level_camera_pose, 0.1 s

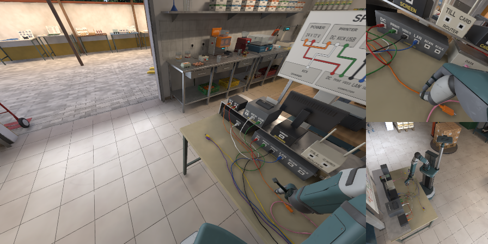R 522 734 246, -14 96 24, 93 5 35, 0, tips 15 39 123, 16 56 124, 6 43 73. Base. Head 32 42. Camera 766, 0 67 74, 100 0 0
R630684311486596524593505535000t500500500i500500500m500500500 B500500500 E500500

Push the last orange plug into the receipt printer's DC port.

R630687312486596524593505535002t500494502i499505502m500500501
